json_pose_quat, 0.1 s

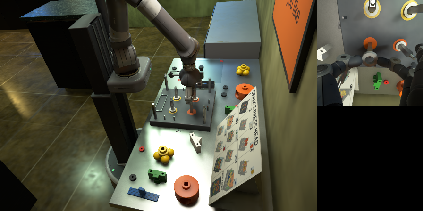R 421 -154 136, 1 -1 -100, 11 99 -1, 31, tips 0 -29 158, 30 106 171, 0 25 160, -30 106 171. Base. Camera 503 -1075 863, -21 75 -63, 98 16 -14
{"arm": {"position": [0.421, -0.154, 0.136], "rotation": [0.003, 0.057, 0.998, -0.003], "gripper": 0.031, "thumb": [0.000, -0.029, 0.158], "index": [0.030, 0.106, 0.171], "middle": [0.000, 0.025, 0.160], "ring": [-0.030, 0.106, 0.171]}, "base": [0.000, 0.000, 0.000]}

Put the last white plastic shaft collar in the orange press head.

{"arm": {"position": [0.421, -0.154, 0.123], "gripper": 0.016, "thumb": [0.000, -0.026, 0.157], "middle": [0.000, 0.021, 0.159]}}
